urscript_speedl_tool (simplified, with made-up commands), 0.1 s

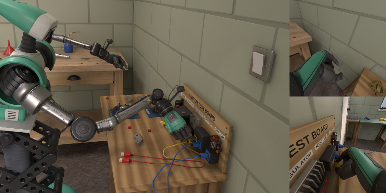R 204 548 960, 59 81 1, 14 -9 -99, 2, tips 9 37 122, 15 62 126, 7 45 63, -10 43 55, -22 42 51. L -115 454 1670, 67 70 -22, -31 0 -95, 15, tips 14 -26 124, 15 -68 125, 7 -43 74, -10 -41 66, -22 -39 60. Base. Camera 598, 1 36 93, 100 -3 0

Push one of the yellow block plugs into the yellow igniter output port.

right: speedl(in_tool([0.000, 0.000, 0.000, 0.00, 0.00, 0.00]), a=5)
right: rq_move(255)
right: set_thumb([0.000, 0.000, 0.000])
right: set_index([0.000, 0.000, 0.000])
right: set_middle([0.000, 0.000, 0.000])
right: set_ring([0.000, 0.000, 0.000])
right: set_little([0.000, 0.000, 0.000])
left: speedl(in_tool([0.000, 0.000, 0.000, 0.00, 0.00, 0.00]), a=5)
left: rq_move(215)
left: set_thumb([0.000, 0.000, 0.000])
left: set_index([0.000, 0.000, 0.000])
left: set_middle([0.000, 0.000, 0.000])
left: set_ring([0.000, 0.000, 0.000])
left: set_little([0.000, 0.000, 0.000])
set_base([0.000, 0.000, 0.00])
